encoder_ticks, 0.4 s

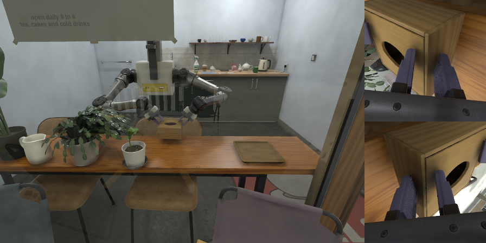R joints 62 22 -77 110 -115 58 -103, 448 85 123, 10 66 -75, -14 75 64, 28. L joints 46 64 -56 114 102 -62 26, 452 237 122, 4 -66 -75, 21 74 -64, 28. Torso joints 262. Base. Camera 1608 280 601, -92 -3 -38, -3 100 -1
2755,2295,1170,3295,736,2711,879,28,2577,2771,1413,3340,3205,1342,2339,28,262,0,0,2048

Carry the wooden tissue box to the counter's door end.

2752,2285,1170,3287,742,2696,862,25,2574,2762,1413,3340,3216,1345,2325,25,262,0,91,2048
